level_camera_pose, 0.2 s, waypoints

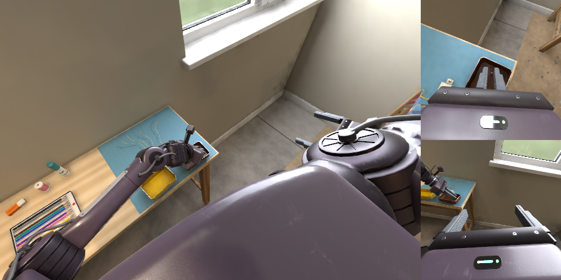R 321 464 356, -67 32 67, 64 -21 74, 110. L -51 657 388, 31 77 55, 87 1 -50, 13. Base. Camera 690, 0 83 55, 100 0 0
R580616339433532567564479574110 L487664347531577555587501450013 B500500500

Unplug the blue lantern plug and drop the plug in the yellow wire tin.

L487663347532577555586500450013
